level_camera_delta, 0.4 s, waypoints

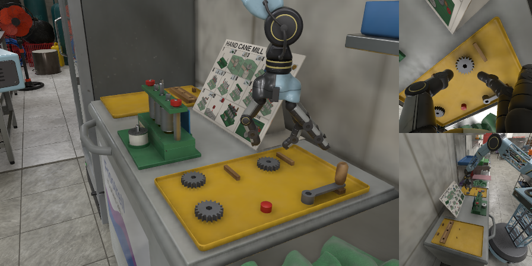R 183 343 758, 0 100 1, 97 1 -24, 54, tips 0 -40 176, 30 122 159, 0 38 178, -30 125 157. Base. Camera 1286, 0 39 92, 100 0 0

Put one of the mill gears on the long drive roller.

R500512501500500500506t500496500i500503497m500504500r500500500 B500500500
